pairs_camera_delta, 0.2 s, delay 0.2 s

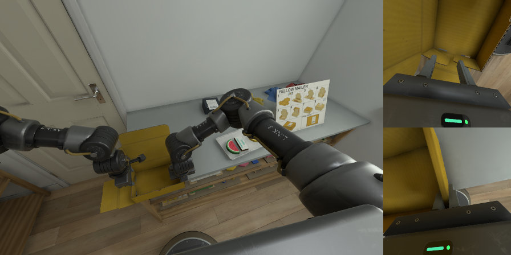R -49 241 683, -6 53 84, 95 -22 21, 9. L -273 224 616, -5 55 83, 29 81 -51, 51. Base. Head -11 46. Camera 1511, 0 -69 -72

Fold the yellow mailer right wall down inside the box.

R: position x=+0 y=+0 z=+0 rotation rx=+0.0 ry=+0.2 rz=+0.0 grip=-5 | L: position x=-44 y=+32 z=+2 rotation rx=-10.0 ry=+1.3 rz=-2.8 grip=-18 | base forward=+0 left=+0 turn_left=+0.0
